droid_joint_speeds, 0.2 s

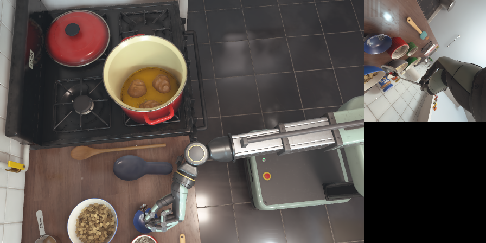R joints -3 87 115 115 81 -55 167, 829 205 213, 92 38 2, -35 88 -31, 0, tips 14 40 124, 24 50 126, 6 53 125, -11 43 56. Torso joints 700. Camera 739 177 1059, -4 -29 -96, -100 10 1

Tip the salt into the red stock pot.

[-0.21, -0.31, -0.015, -0.015, 1.06, 0.69, -0.25, 1.00, 0.000, 0.000, 0.000, 0.000, 0.000, 0.000, 0.000, 0.000, 0.000, 0.000, 0.000, 0.000, 0.000]
